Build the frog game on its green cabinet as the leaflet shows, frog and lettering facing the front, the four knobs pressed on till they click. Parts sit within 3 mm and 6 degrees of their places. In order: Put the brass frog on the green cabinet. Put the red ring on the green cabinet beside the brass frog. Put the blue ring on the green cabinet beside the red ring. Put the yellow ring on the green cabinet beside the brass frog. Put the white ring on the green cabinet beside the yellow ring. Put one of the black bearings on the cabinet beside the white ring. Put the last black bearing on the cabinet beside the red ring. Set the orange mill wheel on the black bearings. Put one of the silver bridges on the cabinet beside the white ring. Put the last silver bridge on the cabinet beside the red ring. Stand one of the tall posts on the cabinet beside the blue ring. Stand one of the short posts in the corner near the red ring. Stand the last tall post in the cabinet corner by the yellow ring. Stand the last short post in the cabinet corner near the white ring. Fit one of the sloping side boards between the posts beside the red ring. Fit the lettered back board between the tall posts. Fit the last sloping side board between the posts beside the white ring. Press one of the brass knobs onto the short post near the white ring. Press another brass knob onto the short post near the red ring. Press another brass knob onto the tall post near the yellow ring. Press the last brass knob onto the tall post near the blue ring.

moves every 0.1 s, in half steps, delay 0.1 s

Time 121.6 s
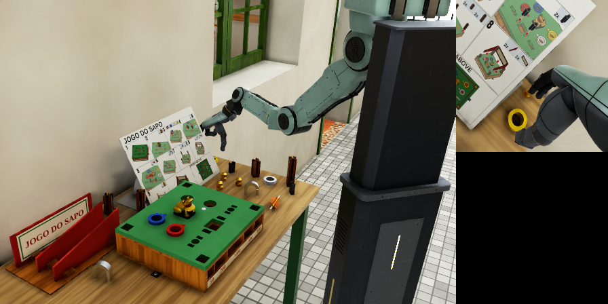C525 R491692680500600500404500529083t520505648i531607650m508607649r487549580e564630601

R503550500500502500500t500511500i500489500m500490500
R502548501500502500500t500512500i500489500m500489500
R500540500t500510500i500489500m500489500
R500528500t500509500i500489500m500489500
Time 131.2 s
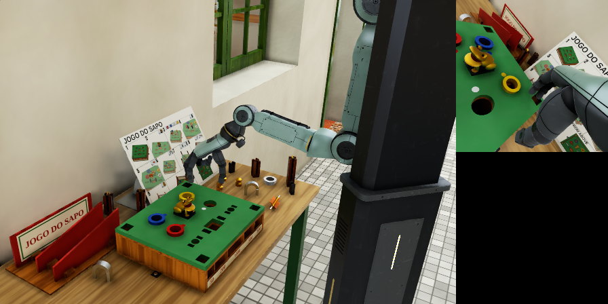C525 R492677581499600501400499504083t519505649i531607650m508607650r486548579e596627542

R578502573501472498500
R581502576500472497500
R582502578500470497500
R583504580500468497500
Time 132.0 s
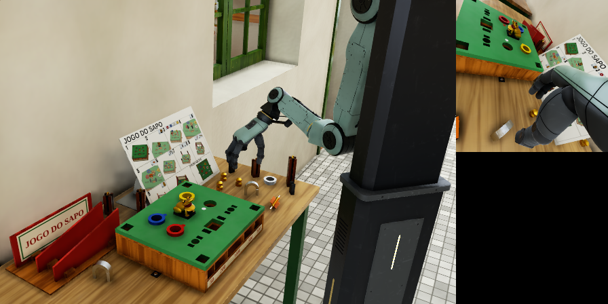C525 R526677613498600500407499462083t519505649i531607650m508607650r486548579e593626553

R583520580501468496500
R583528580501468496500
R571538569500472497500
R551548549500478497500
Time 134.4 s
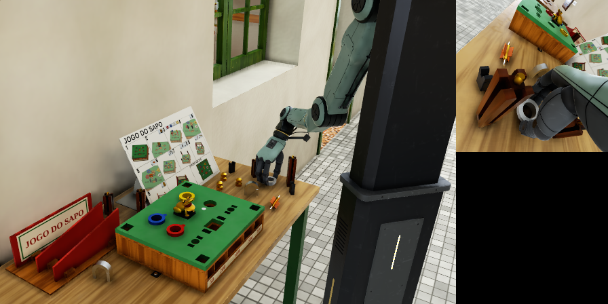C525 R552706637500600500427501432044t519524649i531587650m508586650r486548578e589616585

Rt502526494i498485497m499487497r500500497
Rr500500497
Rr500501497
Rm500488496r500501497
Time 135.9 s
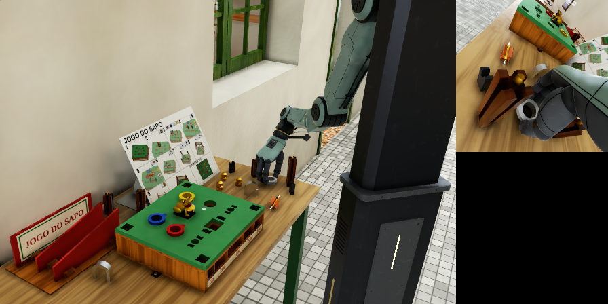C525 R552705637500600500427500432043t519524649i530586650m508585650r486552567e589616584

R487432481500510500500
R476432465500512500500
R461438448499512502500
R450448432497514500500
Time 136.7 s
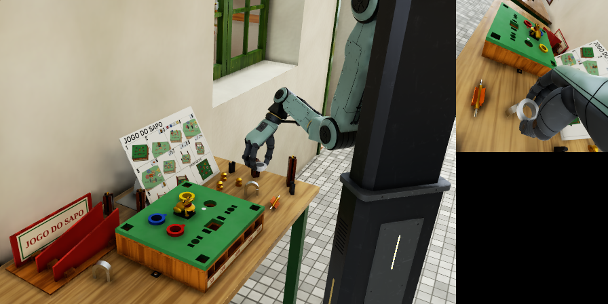C525 R537681616501600501416502445043t519524649i530586650m508585650r486552567e592625557

R430498405499514502500
R430502405498514503500
R430504405498516503500
R430504405499516502500
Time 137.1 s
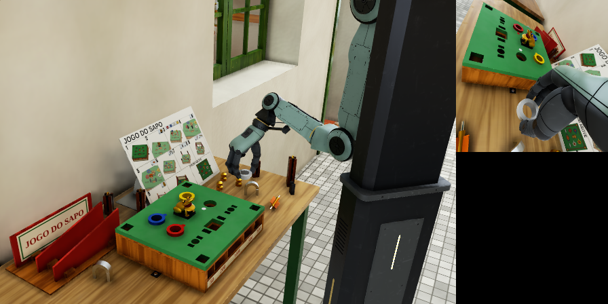C525 R521679596502600501411502455043t519524649i530586650m508585650r486552567e596626544

R432502407499516502500
R432502409500514503500
R434502411499514504500
R437502413498514503500
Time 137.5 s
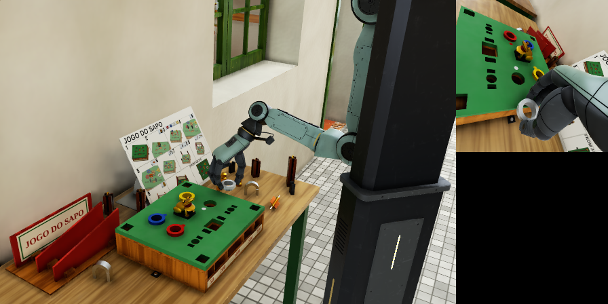C525 R506679575502600501406503466043t519524649i530586650m508585650r486552567e601627539

R446502424499512502500
R458506442499510502500
R475518467
R489522487
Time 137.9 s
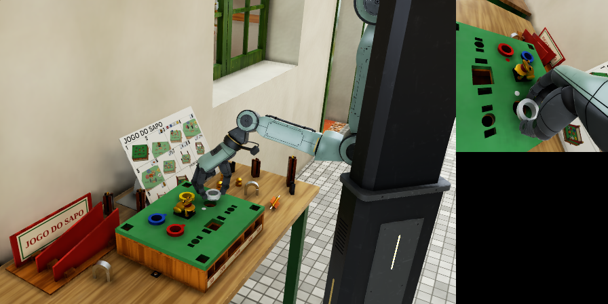C525 R495680559502600501403502475043t519524649i530586650m508585650r486552567e601627540

R498516499
hold
hold
hold
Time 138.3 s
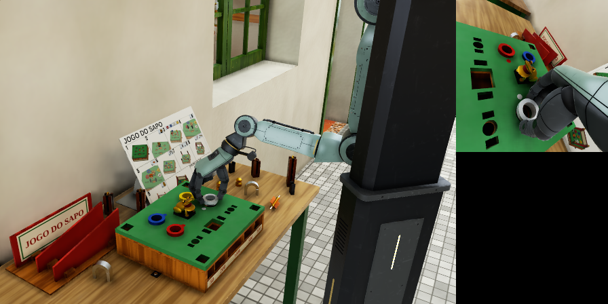C525 R493682558501600501403502476043t519524649i530586650m508585650r486552567e601627540

R495508496499500502500
R494512495
R501508498
R509506504
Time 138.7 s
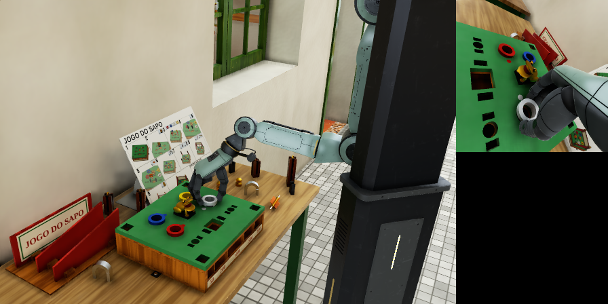C525 R493683557501600500403501475043t519524649i530586650m508585650r486552567e601627540

R503508510
R495506511
R496504499t500526494m500489497
R501504488502502501500
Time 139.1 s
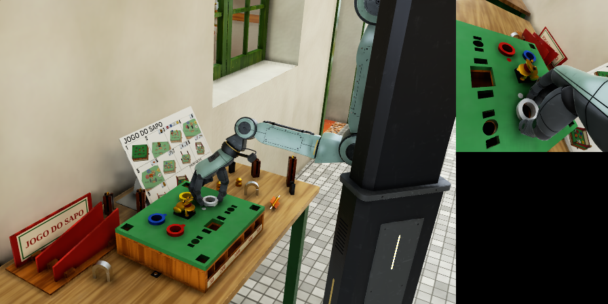C525 R493684558501600500403501475043t521524649i530586650m508584650r486552567e601627540

hold
R502504494
hold
hold
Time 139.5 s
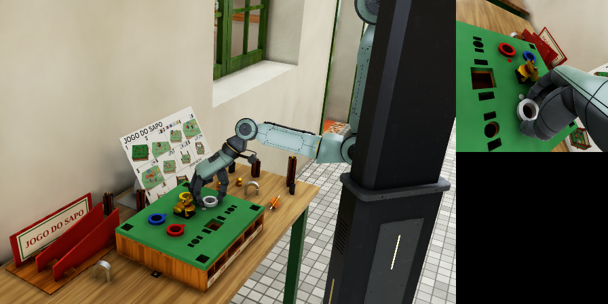C525 R493684557500600500403500476043t517524649i530586650m508585650r486552567e602627539

R500504500t502513498i500493499m500494499
R499504504t501500500i500501500m500499500
Rt500499500m500501500
R499504502
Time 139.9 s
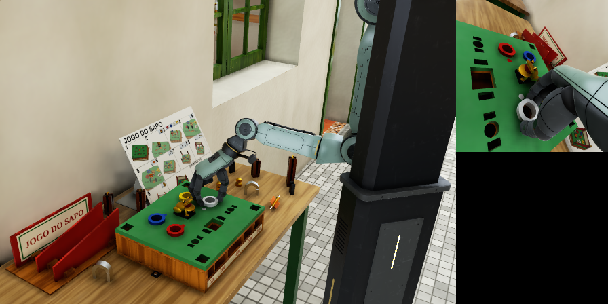C525 R493684557500600500403500476044t518523649i531586650m508585650r486552567e602627540

Rt500501500i500501500m500501500
R499504502t500500499i500502500m500502500
Rt500496500i500507500m500506500r500500501
Rt501494500i500510500m500510500r500498505
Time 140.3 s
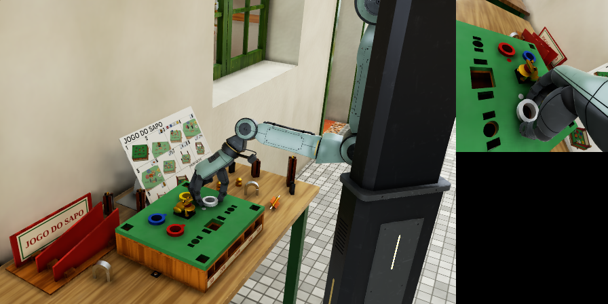C525 R493684558500600500403500476047t518521648i531587650m508587650r486552567e602627540

Rt501495500i500510499m500510499r500499506
Rt502499500m500508499r500499506
R500500500t501502500i500504500r500499506
R502482501t501504500i500501500m500501500r500498506
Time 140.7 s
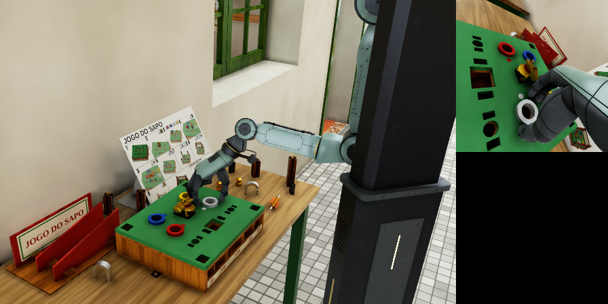C525 R493684558500600500403500476063t519516649i531598649m508598649r486551574e602627540

R505464504t501512499i500495500m500494500r500498503
R518464513500516500500t502520497i499488499m500489499r500500498
R530474524500536500500t500498500i500498500m500499500r500500501
R539490531500550500500t500494501i500499501m500500501
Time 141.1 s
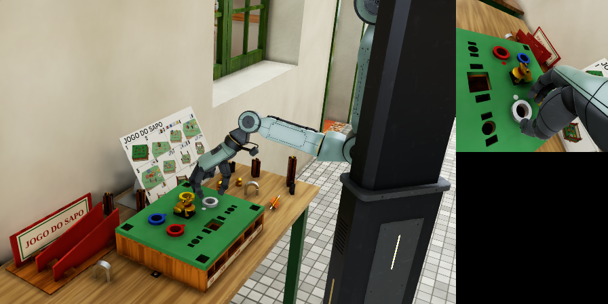C525 R496677560500600500401500485041t520531647i530591649m508591649r486549577e604626539

R544504534500558500500t499487502i501504501m500503501r500499503
R548510537501562498500
R548510537501564498500
R546510535502562501500
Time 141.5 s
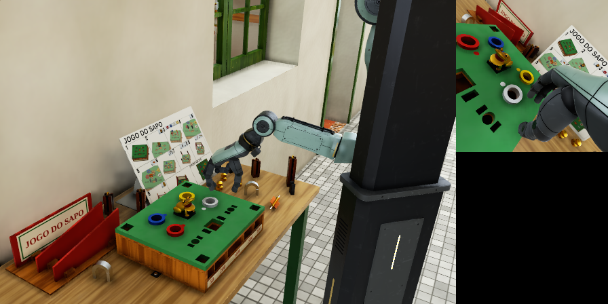C525 R506677567501600499404501529056t519519649i531594650m508594650r486548580e615625535

R546510535503562500500
R546510535501562498500
R548510537501562498500
R549512538501562498500
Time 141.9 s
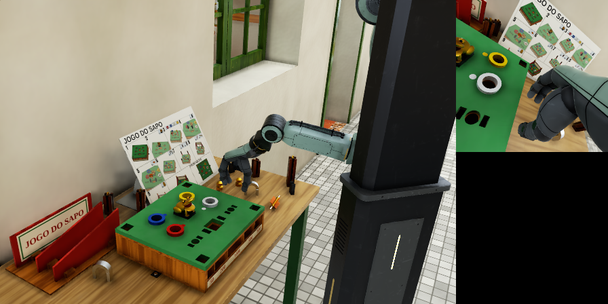C525 R515679574500600499425501566057t519518649i531594650m508594650r486548580e623623533

R552512540501564498500
R554510541501564498500
R554510541503562500500
R554512541501562498500
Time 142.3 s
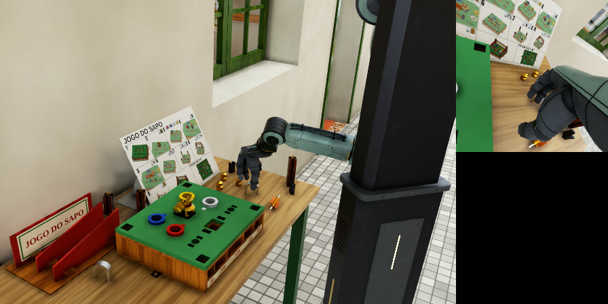C525 R528680584499600499469501595057t519518649i531594650m508594650r486548580e624623533

R554512541502564497500
R552510540502564497500
R552510540500564497500
R554510541500562497500
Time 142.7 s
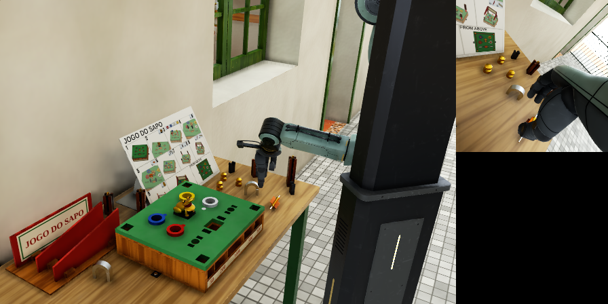C525 R540682593499600500517500599057t519518649i531594650m508594650r486548580e621624533

R554510541500562497500
R554510541501564498500
R554510541501564498500
R554510541500562497500
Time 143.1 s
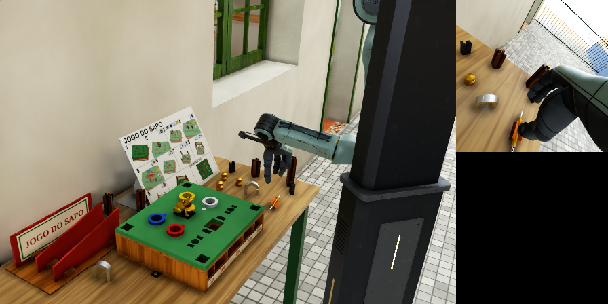C525 R552684602499600500561501579057t519518649i531594650m508594650r486548580e613625533

R554510541500562497500
R554510541500564497500
R552510540500562497500
R546510535500554497500
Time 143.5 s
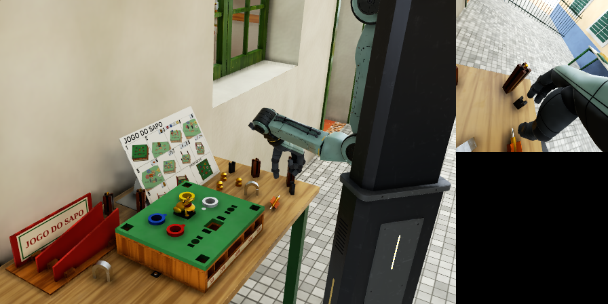C525 R564685611499600500591501542057t519518649i531594650m508594650r486548580e604626537

R536510528500544497500
R526510519501530498500
R518512513501518498500
R508508506501510498500
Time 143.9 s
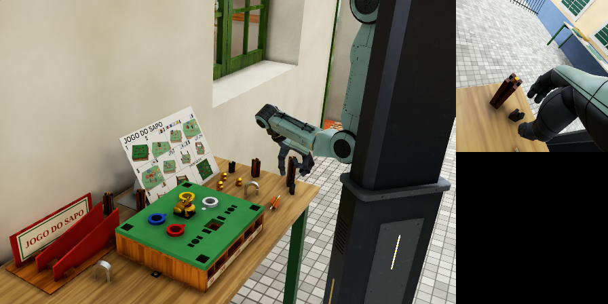C525 R571687616499600500599501515057t519518649i531594650m508594650r486548580e598627542

R502504501
hold
hold
R500516500t500504500i500498500m500499500
R500530500498498499500t500508500i500495500m500495500
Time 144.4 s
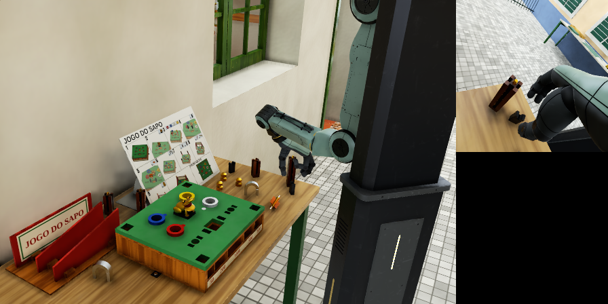C525 R572688617500600500599500511057t519518649i531594650m508594650r486548580e597627543

R500544500500496500500
R497552500500496500500t500505500i500495500m500495500
R498548499t500504500i500495500m500495500
R500538500t500504500i500494500m500495500
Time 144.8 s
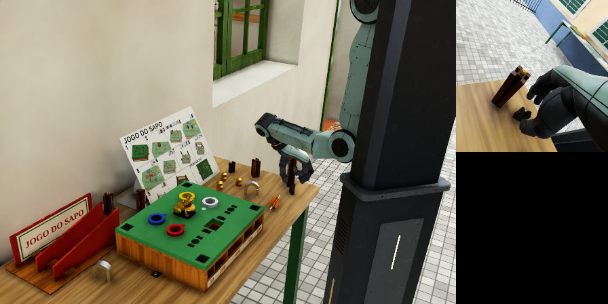C525 R572696617501600500599499513044t520526649i531589650m508589650r486548580e596626544

R500526500t500504500i500494500m500495500
R500518500t500505500i500494500m500495500
Rt500505500i500494500m500495500
Rt500505500i500494500m500495500
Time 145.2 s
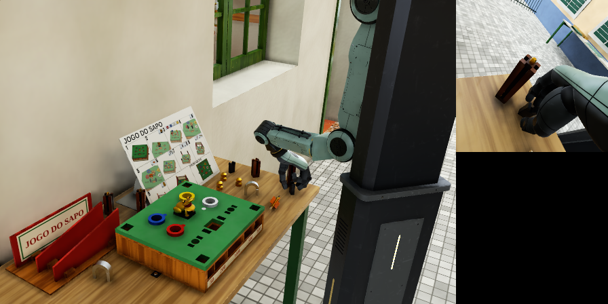C525 R572702617501600500599499513033t520530649i531582650m508583650r486548580e595626545

Rt500505500i500494500m500495500
Rt500505500i500494500m500495500
Rt500505500i500494500m500495500
Rt500506500i500494500m500495500
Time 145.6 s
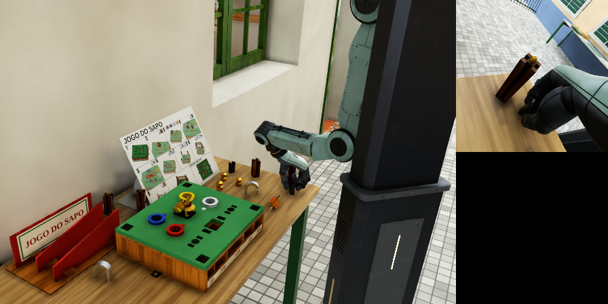C525 R572703617501600500599499513020t520536649i531575650m508577650r486548580e595626545

Rt500506500i500494500m500495500
Rt499506500m500495500
Rt500505498i499497499m500498499
Rt501515495i498493497m500495497r500501497
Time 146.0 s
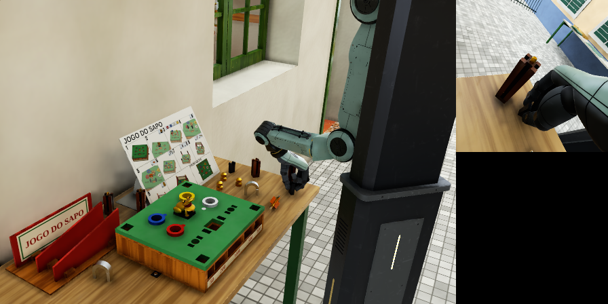C525 R572703617501600500599499513011t520541650i531570651m508572650r486548580e595626545

Rt502523491i497489495m500491495r500500496
Rt503524491i498488495m500490495
R500500500500498500500t503525490i498487495m499489495r500500497
R495484496500492500500r500500497
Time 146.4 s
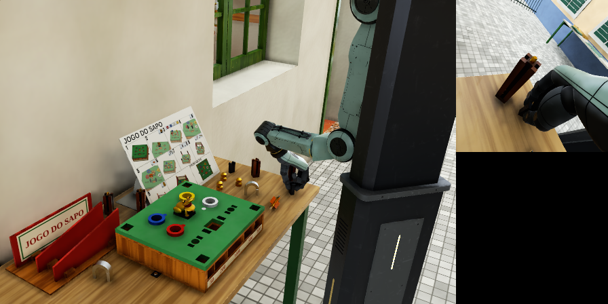C525 R572703617501600500599499513009t519543649i531569650m509571649r486548576e595626545

R488468489500482500500r500500497
R475464480500468500500t503524491r500501497
R464466472500454500500r500501497
R455468470500442500500
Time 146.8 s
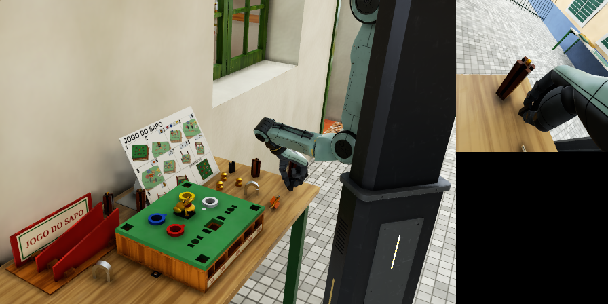C525 R569697614501600500596499527008t520543648i531569650m508571649r486549573e599627541

R448472470500436500500r500501497
R443476476499436502500
R441478480499436502500
R440480481500434500500r500501498
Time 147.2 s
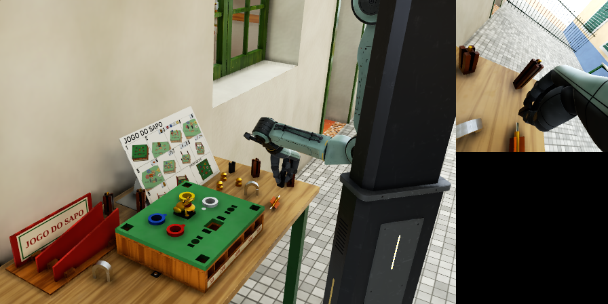C525 R557690608501600500573499568008t520543648i531569650m508571649r486550569e607626535

R437480482500434503500
R437482482500434503500
R437482484499434502500
R437482484499434502500
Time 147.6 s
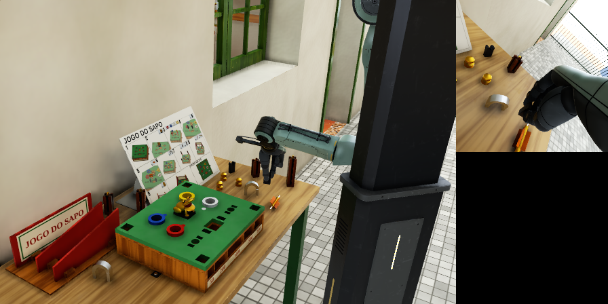C525 R544685604501600501531499595008t520543648i531569650m508571649r486551567e614625533

R436482486500434503500
R436482486500434503500
R437484484499436502500
R441488482499436502500
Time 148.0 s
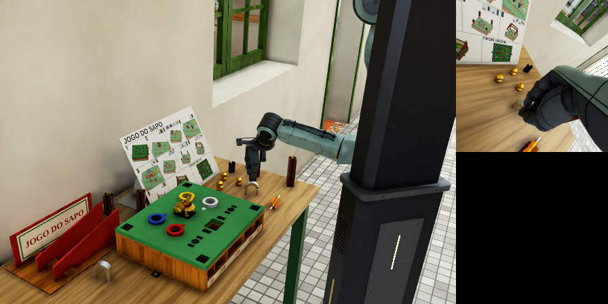C525 R530680601501600501480499598008t520543648i531569650m508571649r486551567e616625532

R445490480500436503500
R449492478500438503500
R453492476498440503500
R461494465498438503500
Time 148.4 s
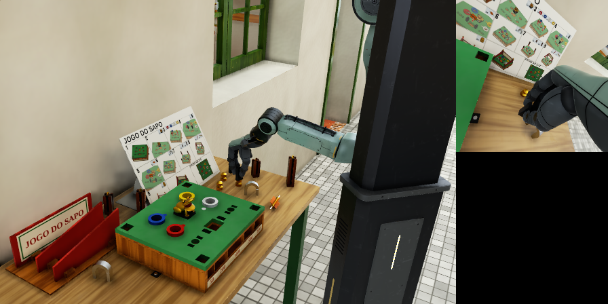C525 R517678596500600502437499577008t520543648i531569650m508571649r486551567e615625532

R471494447499436502500
R482496433499436502500
R488498425498436503500
R489498423498434503500
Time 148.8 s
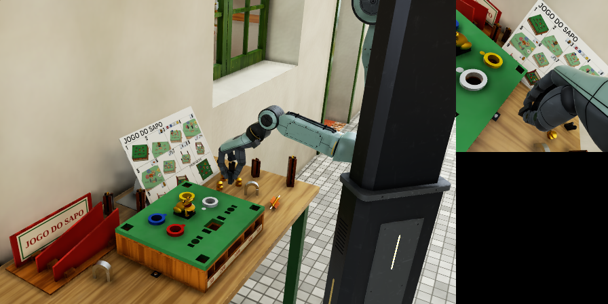C525 R511676585500600502408499539008t520543648i531569650m508571649r486551567e614625531

R488498425497434500500
R488500425497436500500
R488502425497436500500
R486502423497434500500
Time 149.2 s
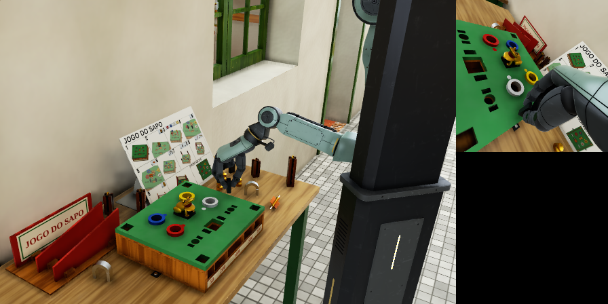C525 R508675568498600502401498490008t520543648i531569650m508571649r486551567e614625532

R487502422496434499500
R486502421496436499500
R484502422496436499500
R485504432496442499500
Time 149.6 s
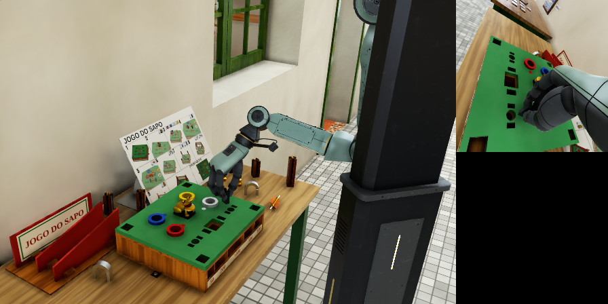C525 R506675550498600500417499444008t520543648i531569650m508571649r486551567e607626537

R485506445496454499500
R488512462497468500500
R494518478497480500500
R498514489497490500500
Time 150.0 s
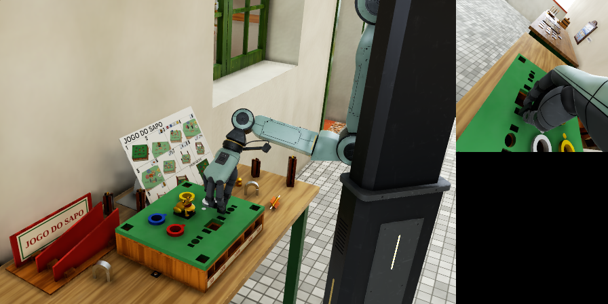C525 R503677538498600499443498418008t520543648i531569650m508571649r486551567e599627541

R498506496498496499500t504524491r500501500
hold
hold
hold
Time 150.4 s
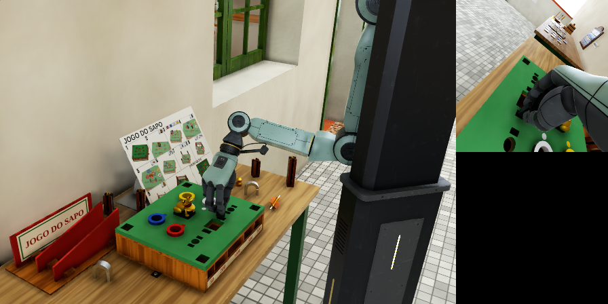C525 R502678536499600498447498415008t520543648i531569650m508571649r486552567e597627541

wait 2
R500506500
R500512500499500502500
R500514500
R502512501
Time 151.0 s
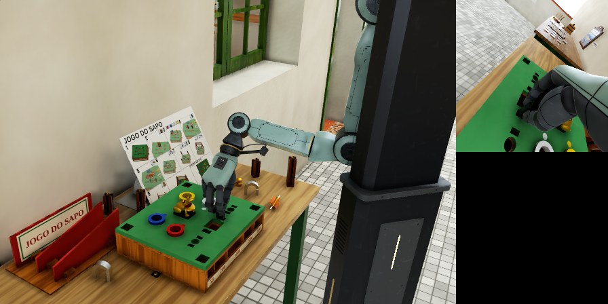C525 R502679536499600498447497415008t520543648i531569650m508571649r486552567e597627541

R500514500
R500518500
R497502500 B500500500
R499502502
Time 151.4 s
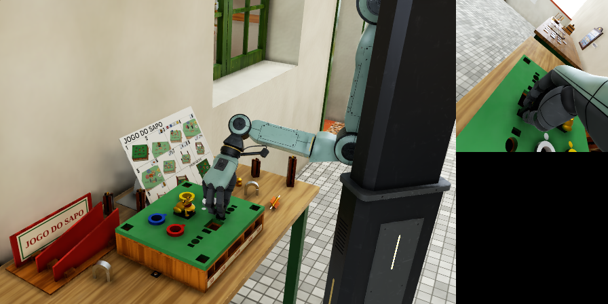C525 R502680536498600497447497415008t520543648i531569650m508571649r486552567e597626541

hold
hold
hold
hold
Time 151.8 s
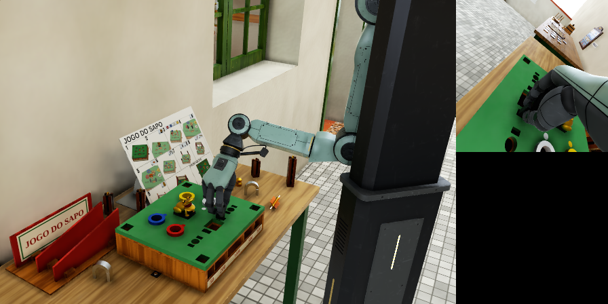C525 R502680536498600497447497415008t520543648i531569650m508571649r486552567e597627541

R500502500
R500496500
R500492500
R500492500
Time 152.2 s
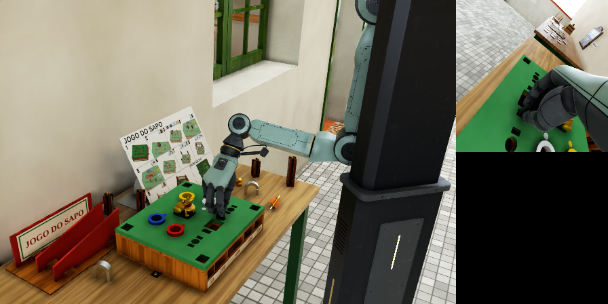C525 R502680536498600497447497415008t520543649i531569650m508571649r486552567e597627541

hold
hold
hold
R500502500501502498500
R500502500
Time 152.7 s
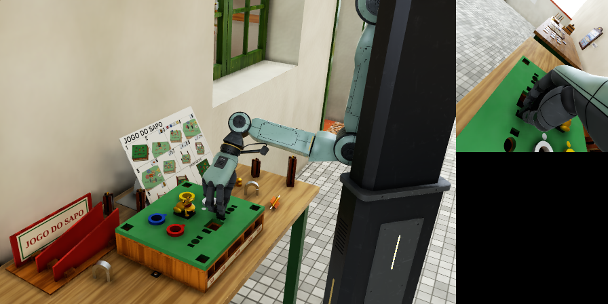C525 R502679536498600497447497415008t520543649i531569650m508571649r486552567e597627541

R500506500
R500510500
R500512500
R500512500
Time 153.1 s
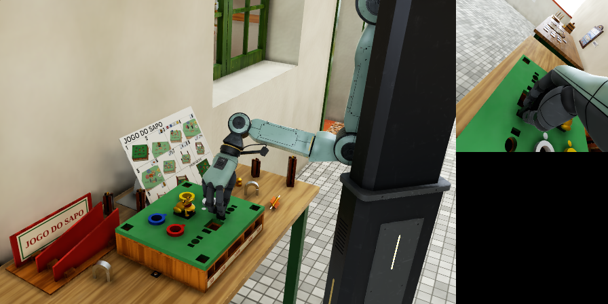C525 R502679536499600498446498416008t520543649i531569650m508571649r486552567e597627541

R500514500
R499518502
R497502500
hold
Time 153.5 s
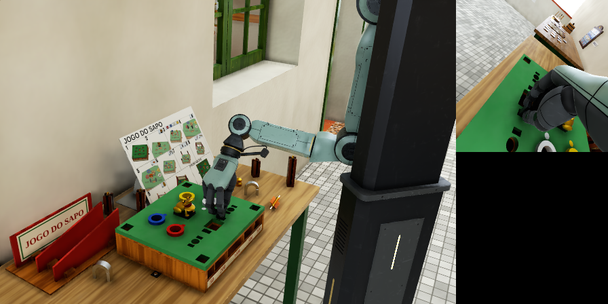C525 R503681536498600498446497416008t521543649i531569650m508571649r486552567e597626541

hold
hold
hold
hold
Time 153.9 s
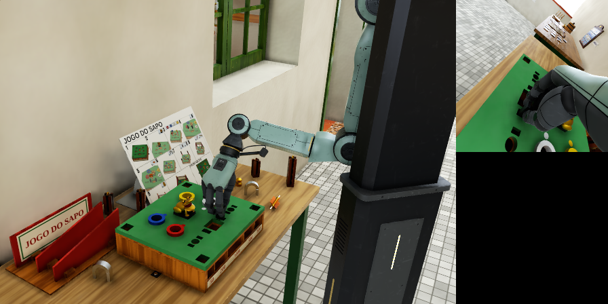C525 R502680536499600498446498416008t520543649i531569650m508571649r486552567e597627541

R500496500
R500490500
R500492500
hold
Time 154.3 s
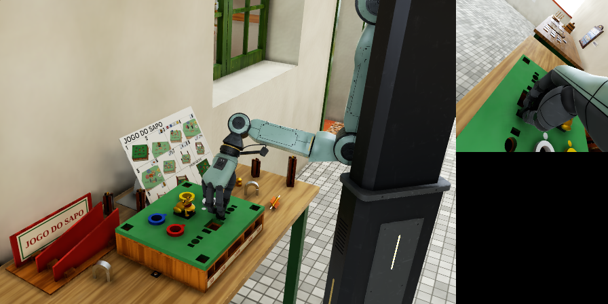C525 R502679536499600498446498416008t520543649i531569650m508571649r486552567e597627541

hold
hold
hold
hold
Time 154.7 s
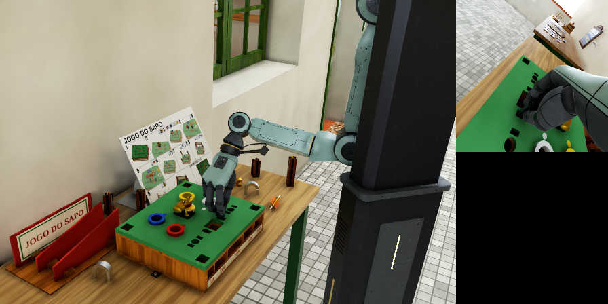C525 R502679536499600498446498416008t520543649i531569650m508571649r486552567e597627541

R498502499
R498506499
R500510500
R500512500
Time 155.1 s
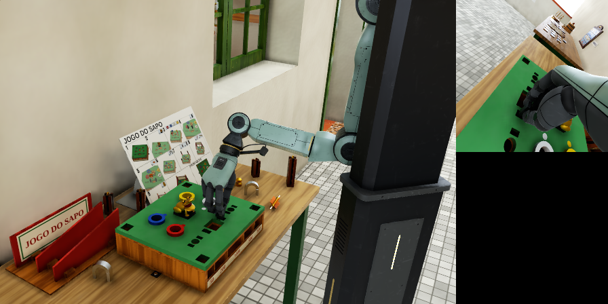C525 R502679536499600498446498416008t520543649i531569650m508571649r486552567e597627541

R500514500
R500514500
R501518498
R498502499
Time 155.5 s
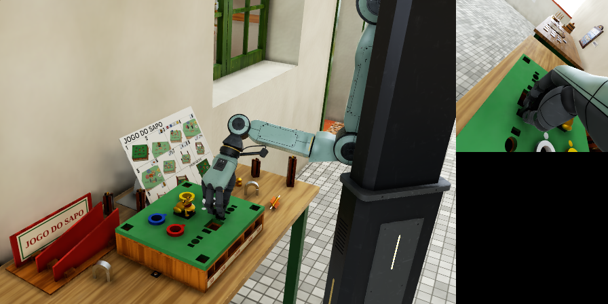C525 R502680536498600498446497416008t520543649i531569650m508571649r486552567e597626541

hold
hold
hold
hold
